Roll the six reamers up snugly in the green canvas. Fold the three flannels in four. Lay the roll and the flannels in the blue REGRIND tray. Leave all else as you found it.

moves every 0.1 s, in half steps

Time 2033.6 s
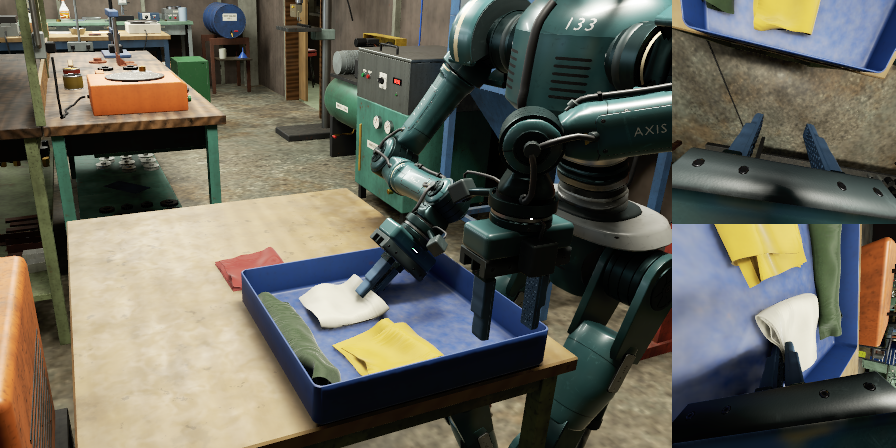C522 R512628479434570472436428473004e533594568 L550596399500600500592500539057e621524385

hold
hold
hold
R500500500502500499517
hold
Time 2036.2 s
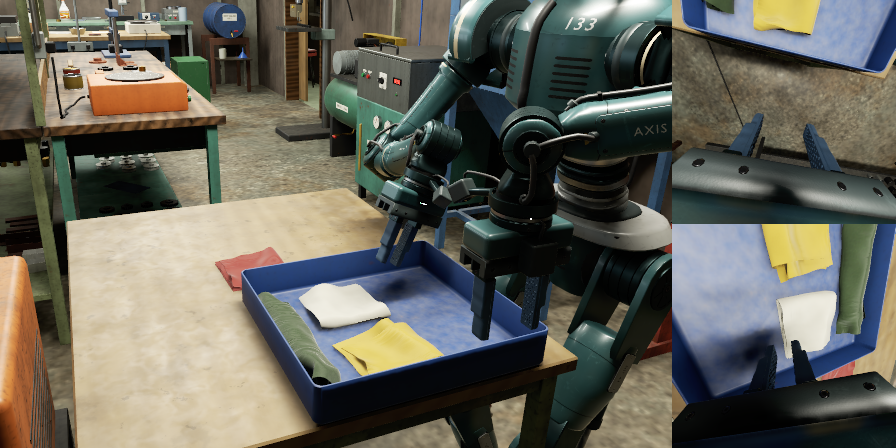C522 R523615485464591481420460456021e529591564 L550596399500600500592500539057e621524385

R495498503501496497500
R486492507503490496500
R479488511504482494500
R469484513507474492500
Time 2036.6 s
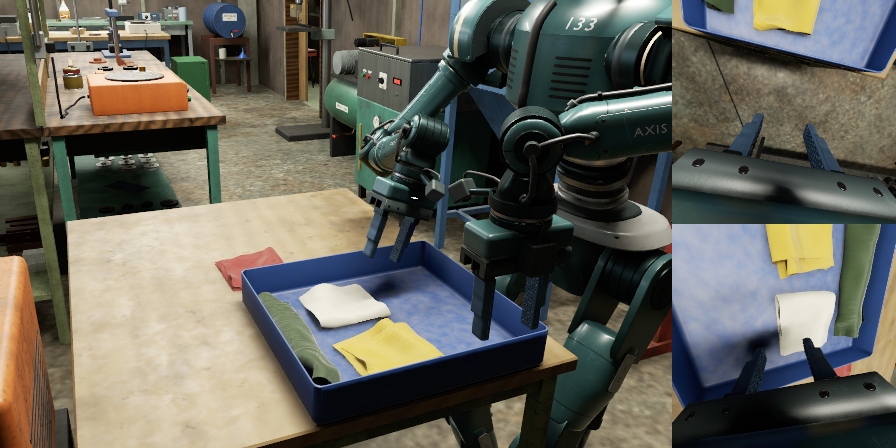C522 R519613487469593480423464448055e526589566 L550596399500600500592500539057e621524385

R463480516508468489500
R461478515508466489500
R462480517508466489500
R457482517508466489500
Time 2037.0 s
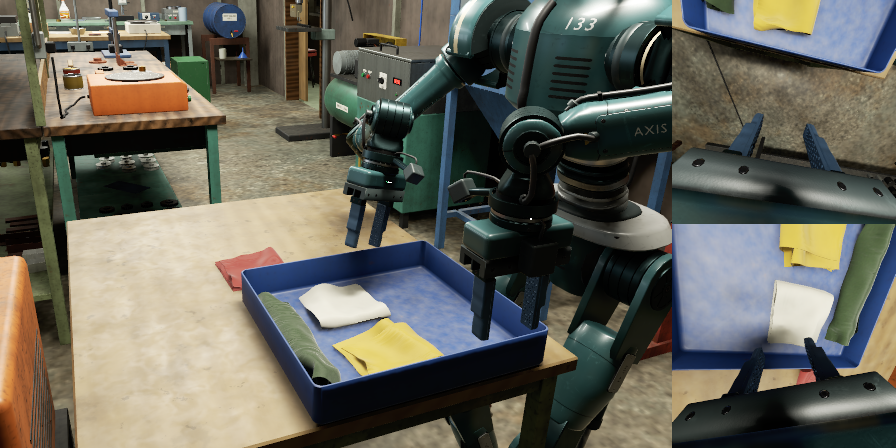C522 R512609490480596480434472430055e520583571 L550596399500600500592500539057e621524385

R454488519507466492500
R452494520508466494500
R451500522509466496500
R446502522508466498500
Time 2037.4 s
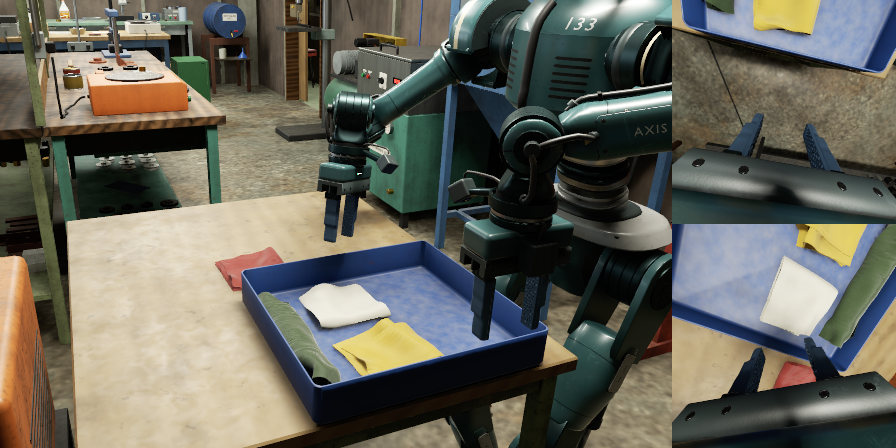C522 R500608495491598483456480413055e515576575 L550596399500600500592500539057e621524385

R446504522508466498500
R446504522510466497500
R445504523510464497500
R445504523508464498500
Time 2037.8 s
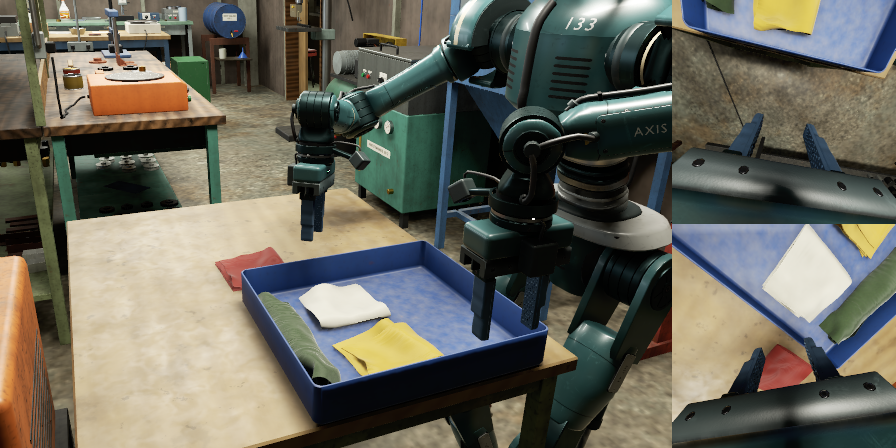C522 R489609499496599488479487403055e511571576 L550596399500600500592500539057e621524385

R446506522508464498500
R446508522508464498500
R448512522508466498500
R450522521508466498500
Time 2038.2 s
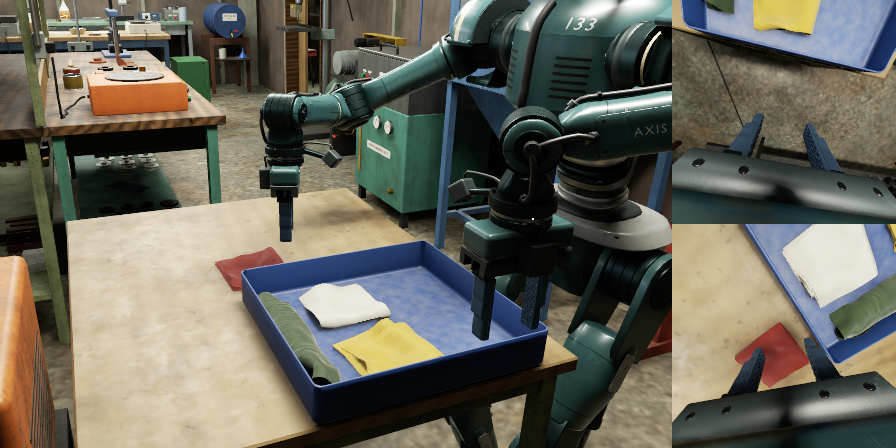C522 R477611504500600493505493400055e508566575 L550596399500600500592500539057e621524385

R451534518507466501500
R453546517505464502500
R456552515505466502500
R462550513505470502500
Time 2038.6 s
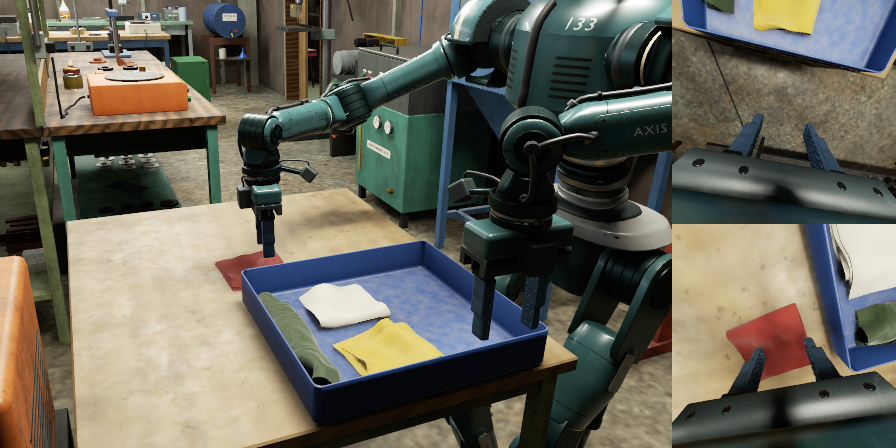C522 R467621507501600498530498405055e507565572 L550596399500600500592500539057e621524385

R469540509504476503500
R480524505501486502500
R490512503500494500500
hold
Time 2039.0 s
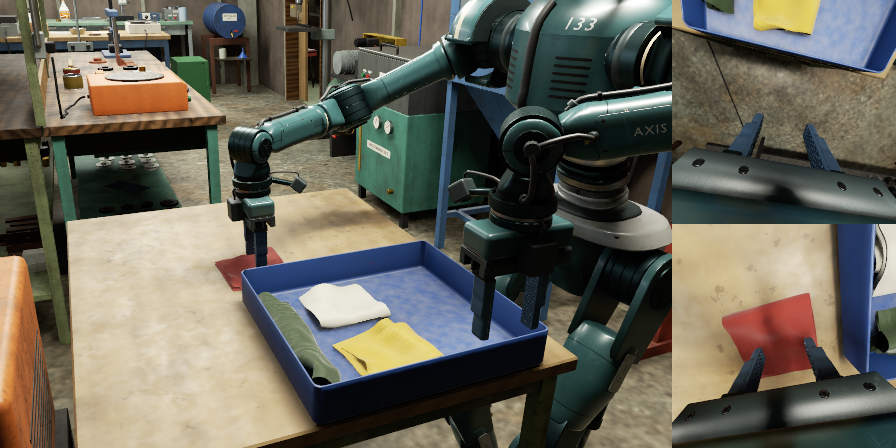C522 R464626509501600499539499408055e507566569 L550596399500600500592500539057e621524385

hold
R500500500501500502500
hold
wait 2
R500502500
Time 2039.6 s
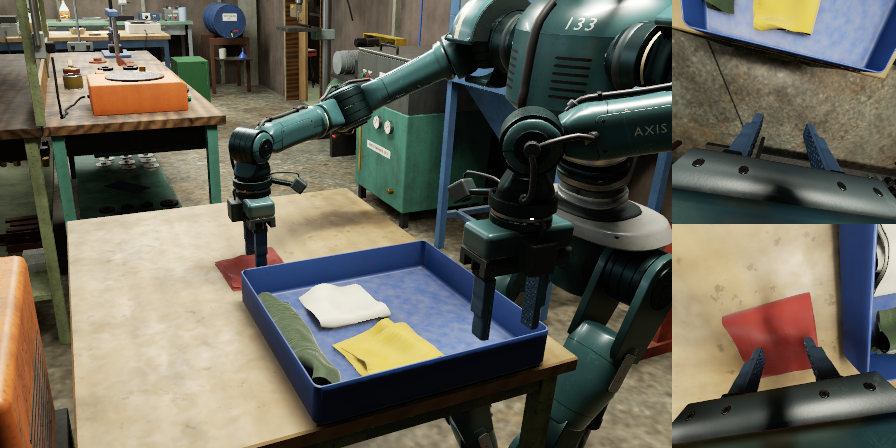C522 R464626508500600500539500408055e507566569 L550596399500600500592500539057e621524385

R501506502
R503510501
R503514501
R502516499500498500500
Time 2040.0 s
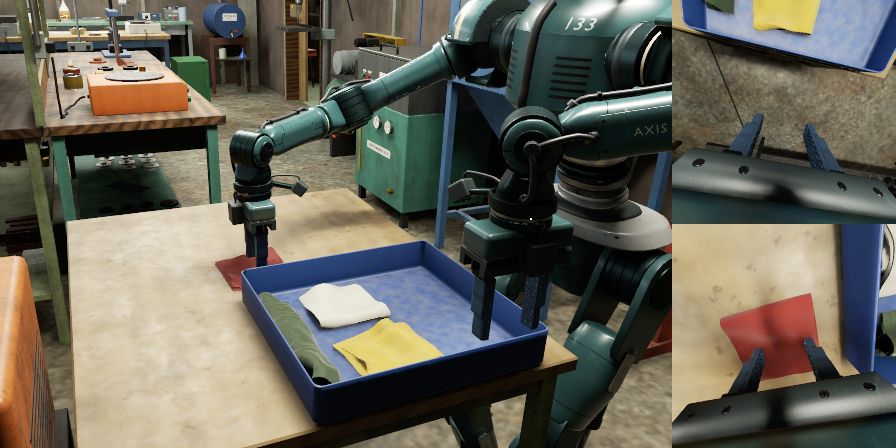C522 R464627509500600500539500408055e508567569 L550596399500600500592500539057e621524385

R500516500
R500512500
R500508500
hold
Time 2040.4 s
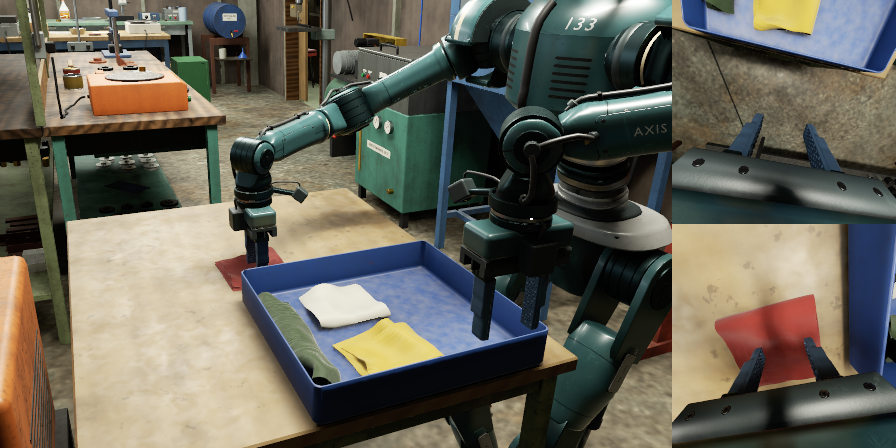C522 R464630509500600500539500408055e508567568 L550596399500600500592500539057e621524385

hold
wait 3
R500502500
hold
R500504500
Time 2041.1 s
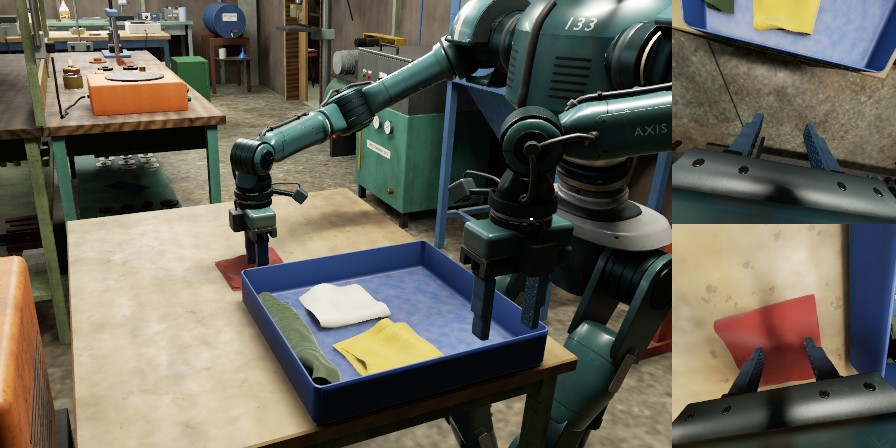C522 R464631509500600500539500408055e508568568 L550596399500600500592500539057e621524385

R500506500
R502508499
R502506499
R500506500
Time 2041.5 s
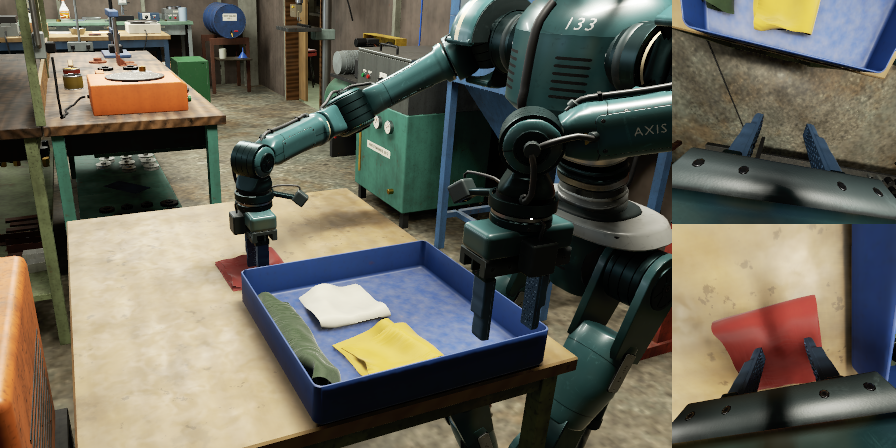C522 R464632509500600500539500408055e509568568 L550596399500600500592500539057e621524385

R500506500
R500500500
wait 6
R500502500
R500504500
hold
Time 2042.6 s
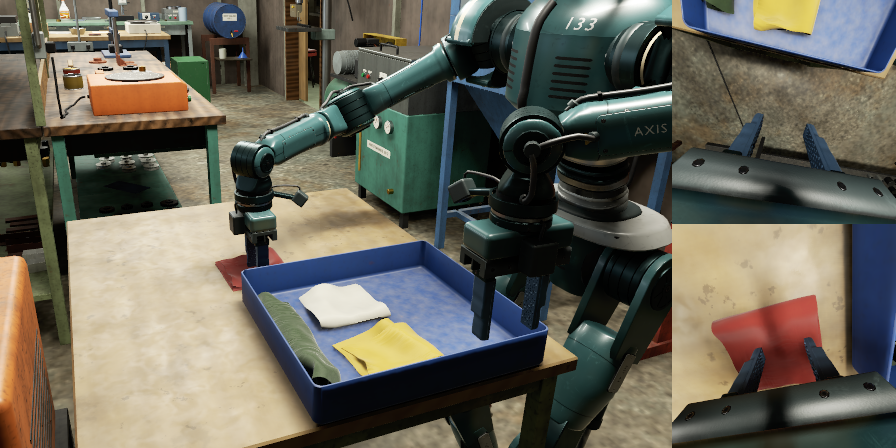C522 R464632509500600500539500408056e509568568 L550596399500600500592500539057e621524385

R500506500
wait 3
R503504501500502500500
R502504504
R504506509500502500500
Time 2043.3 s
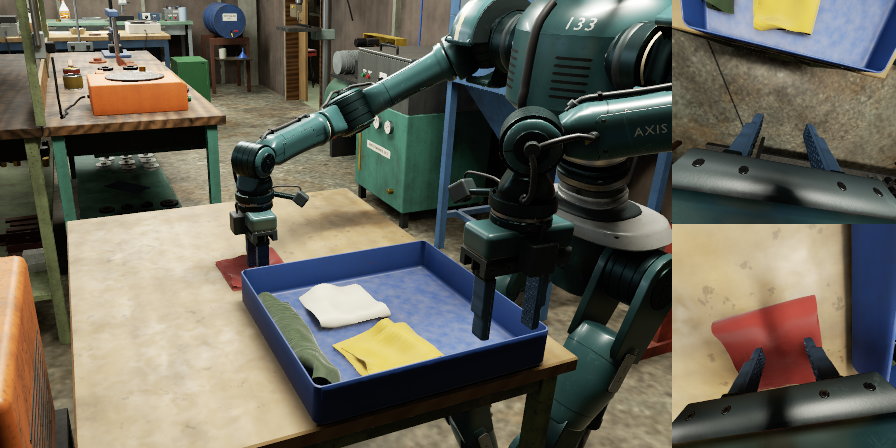C522 R464632509500600500539500408055e509568568 L550596399500600500592500539057e621524385

R510506520500506500500
R516504532502512499500
R522506540502516499500
R525506546502518499500
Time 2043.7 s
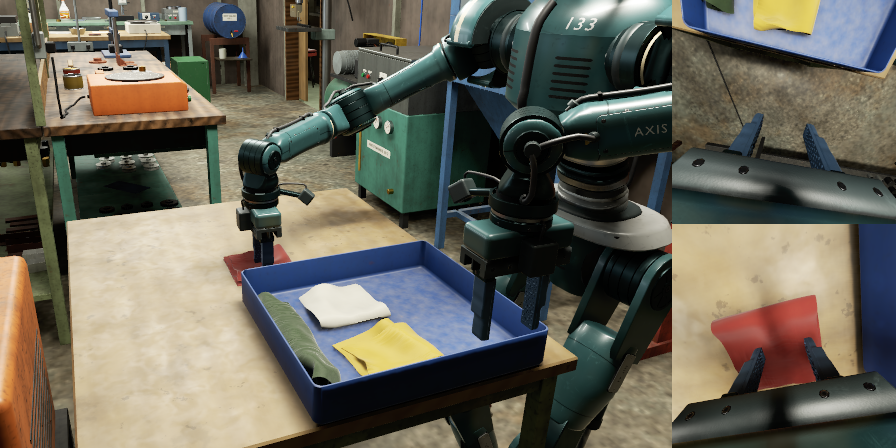C522 R466632513500600500533500406056e510569575 L550596399500600500592500539057e621524385

R525506550502518499500
R526506552502522499500
R526506552501524497500
R527506549501526497500
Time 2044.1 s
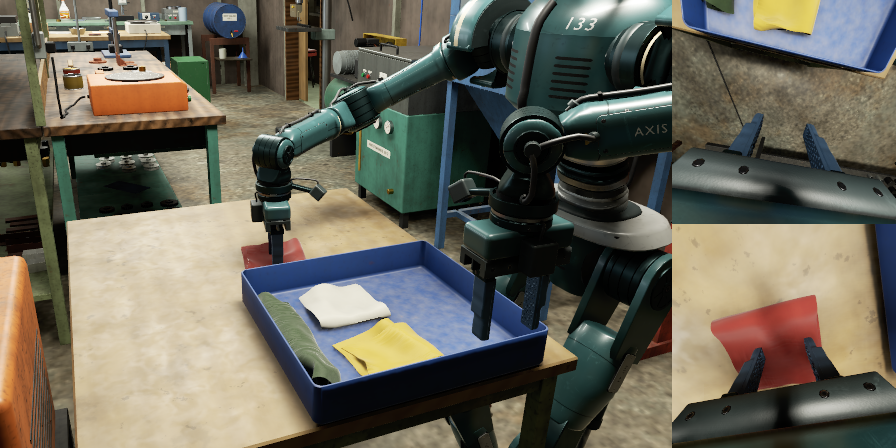C522 R472632524499600500517500401056e513569586 L550596399500600500592500539057e621524385

R527506549502528499500
R525506550502528499500
R525506550502528499500
R527506549502528499500
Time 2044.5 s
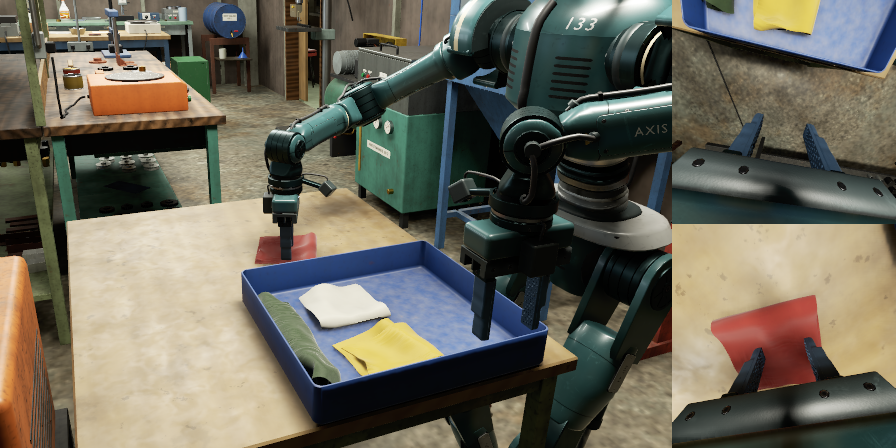C522 R477632534499600500497500400056e517569596 L550596399500600500592500539057e621524385

R527506549502526499500
R527506549501526497500
R526506547501528497500
R526506547502528499500
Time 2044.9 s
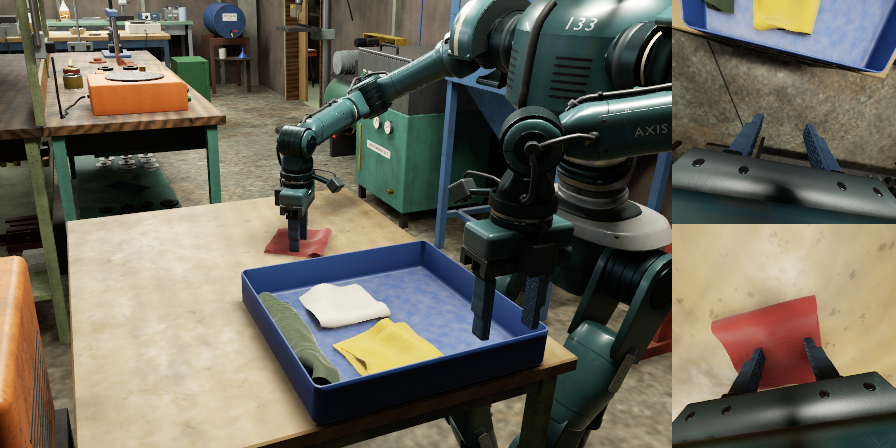C522 R482632543500600500478500402056e521566606 L550596399500600500592500539057e621524385

R527506549502528499500
R527506549502528499500
R527506549502528499500
R527506549502528499500
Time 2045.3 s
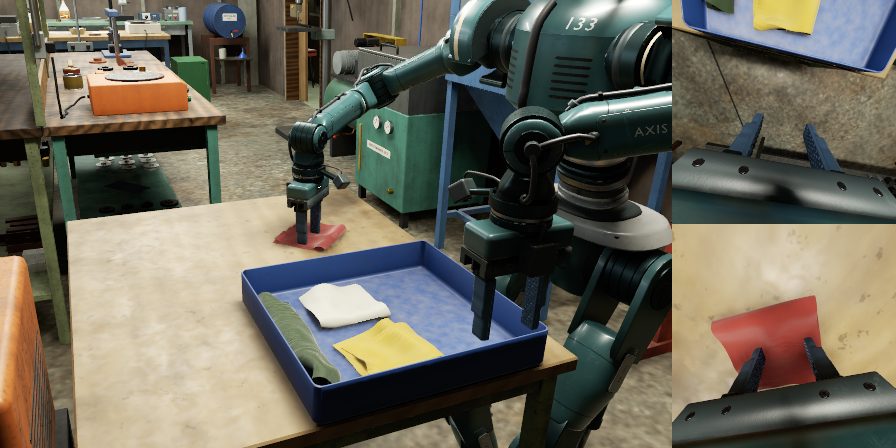C522 R486632551499600500461500408056e526562615 L550596399500600500592500539057e621524385

R529506548499528498500
R529506548501528497500
R529506548502528499500
R529506548502528499500
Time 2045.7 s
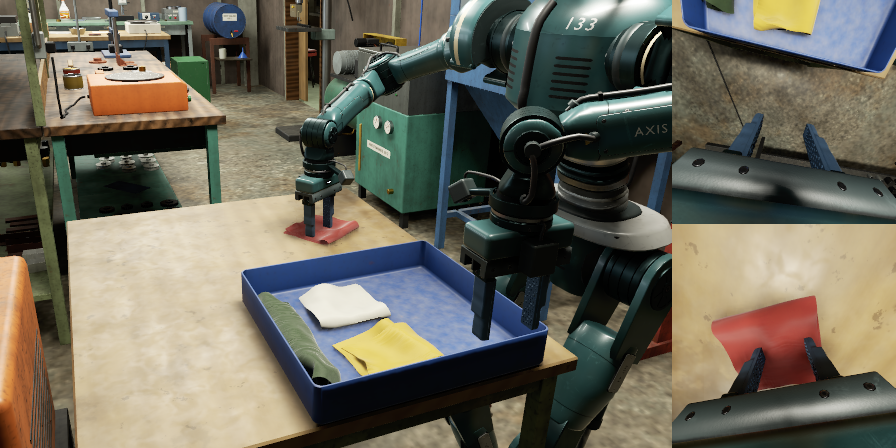C522 R492632562499600500441499419055e531554622 L550596399500600500592500539057e621524385

R529504548502528499500
R530504547501528497500
R530504547499528498500
R530504547500528500500
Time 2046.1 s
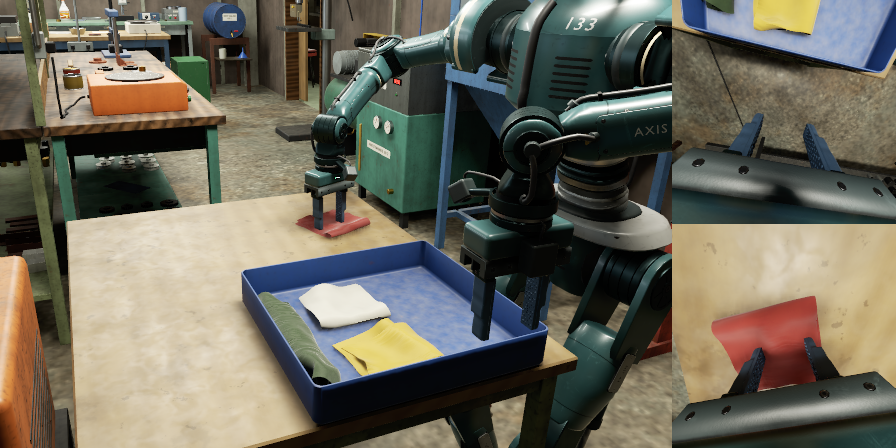C522 R498632571499600500426499432055e535544628 L550596399500600500592500539057e621524385

R530504546502528499500
R530504546502528499500
R530504546502528499500
R530504547501526497500
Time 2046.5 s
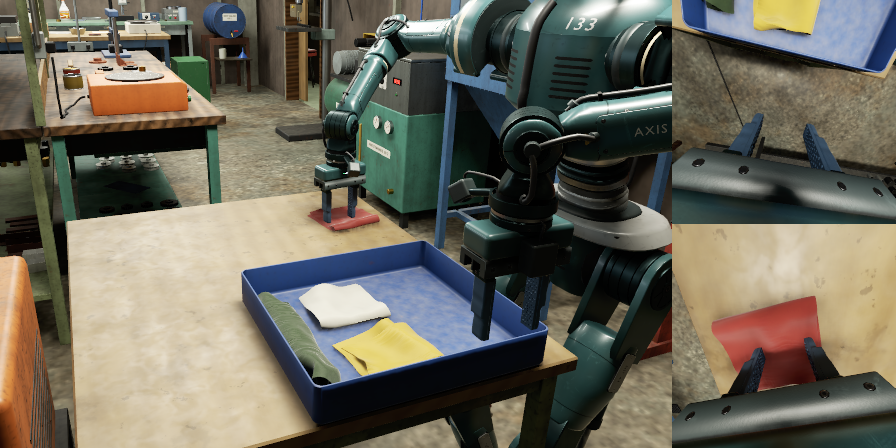C522 R504632581499600500414499448055e537533632 L550596399500600500592500539057e621524385

R532504546501524497500
R533504548502520499500
R533504548500514500500
R534504546500510500500
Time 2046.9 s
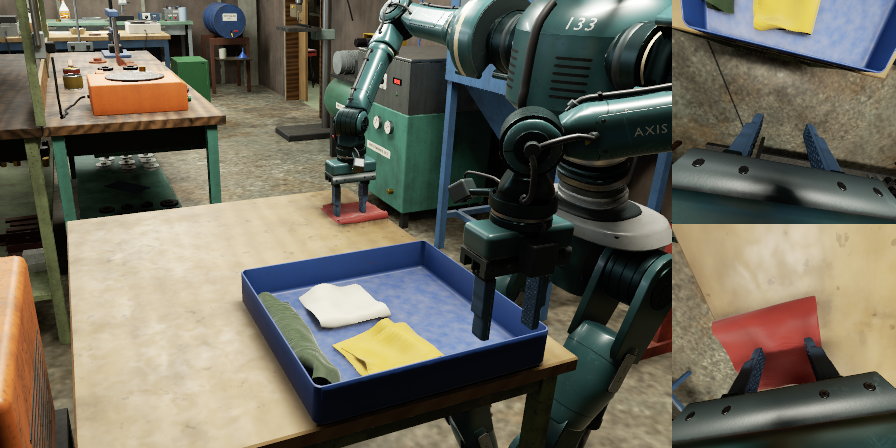C522 R510632590499600500408499461055e539522632 L550596399500600500592500539057e621524385

R530504541
R525504532501504497500
R517504521
R510504511
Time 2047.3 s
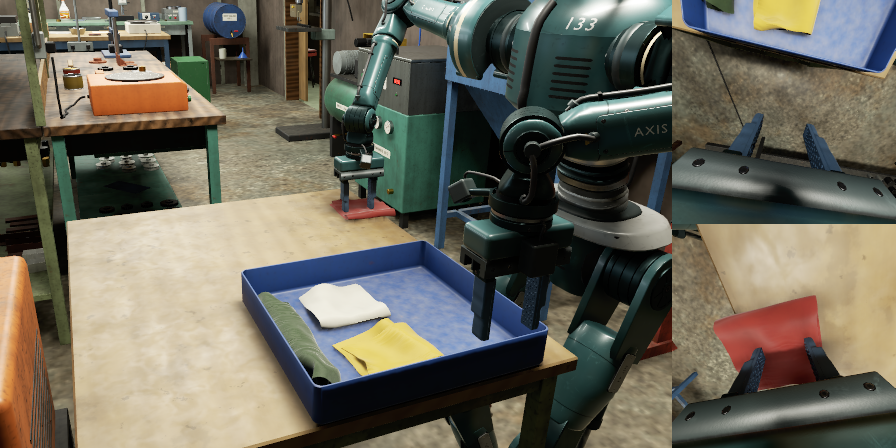C522 R514632596500600500407500464056e540516632 L550596399500600500592500539057e621524385

hold
hold
hold
R500500500500500500500
R501500502500502500500e489492492
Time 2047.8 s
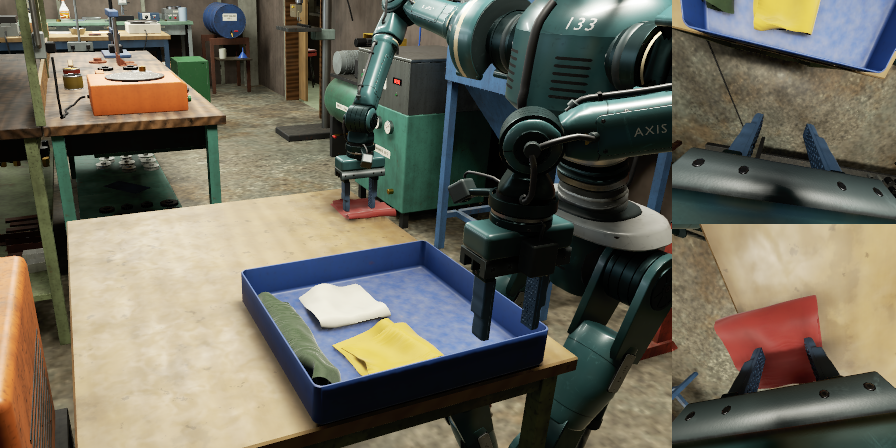C522 R515632597500600500407499464055e540516632 L550596399500600500592500539057e621524385

Re482488487
Re479486484
Re479486484
R499500503e474484479
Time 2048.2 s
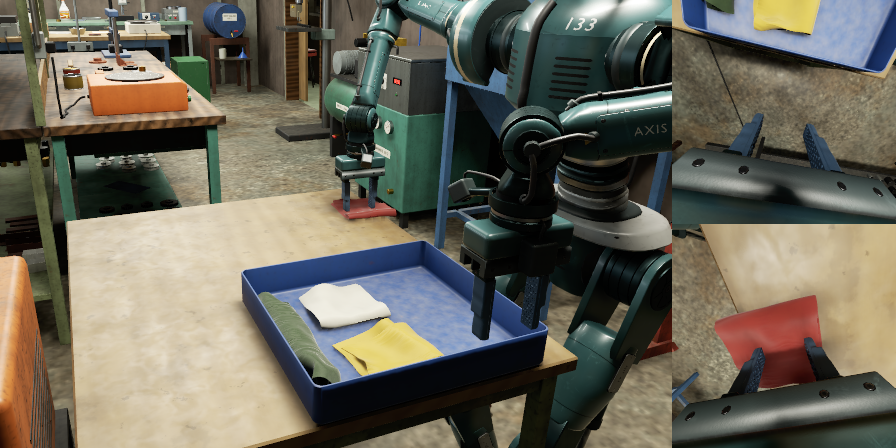C522 R515632597500600500406500465055e536513629 L550596399500600500592500539057e621524385

Re473482478
Re468478471
Re466480468
Re465482466
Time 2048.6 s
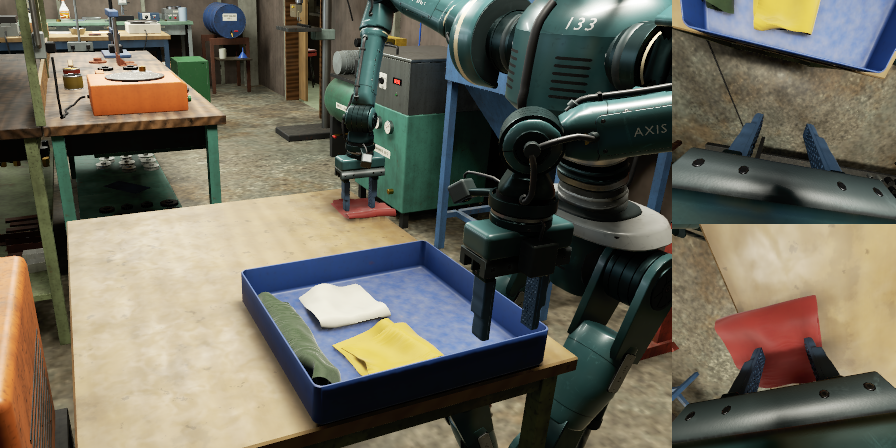C522 R515632597500600500407500464055e530508623 L550596399500600500592500539057e621524385

R498500501e466482463
R499500503501500502500e464484460
Re468486462
Re471488465
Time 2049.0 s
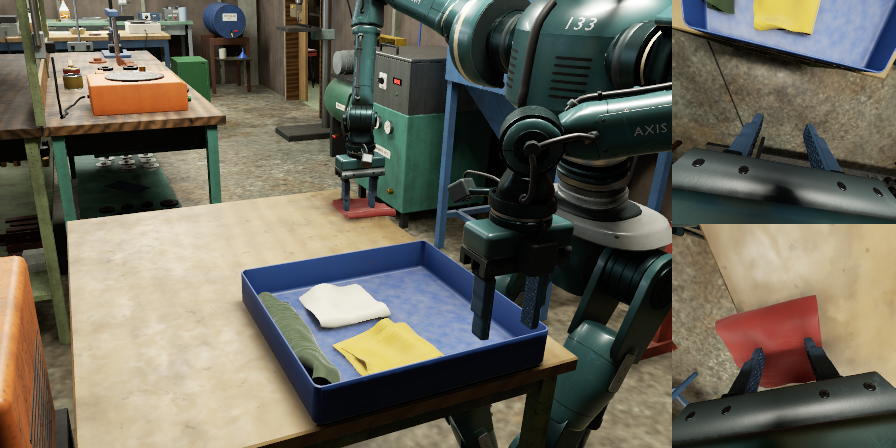C522 R515632597499600500407500464055e522505615 L550596399500600500592500539057e621523385

R498500501e475492468
Re478492471
hold
Re484496477
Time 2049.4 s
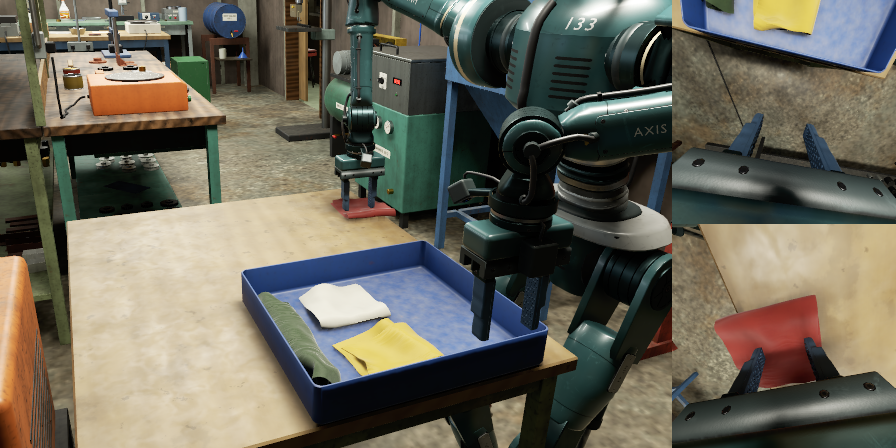C522 R515632597500600500407500464055e518503609 L550596399500600500592500539057e621524385

hold
Re488498481
R498500501
Re488498481
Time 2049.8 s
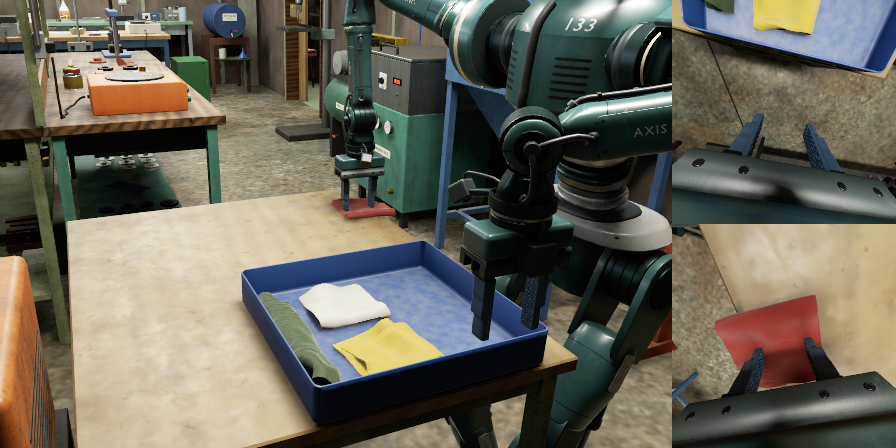C522 R515632597500600500407500464055e516503605 L550596399500600500592500539057e621524385

hold
Re490498485
hold
hold
